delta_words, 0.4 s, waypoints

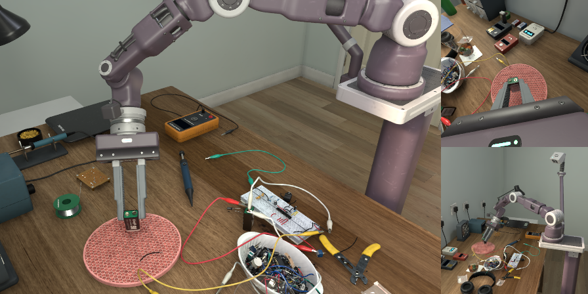R -158 491 554, 8 76 -65, -99 0 -13, 25. Camera 563, 0 53 85, 100 -1 0

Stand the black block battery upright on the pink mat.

R left 3 down 21 near 3 tipnear 14 cw 4 tipright 1 close 25
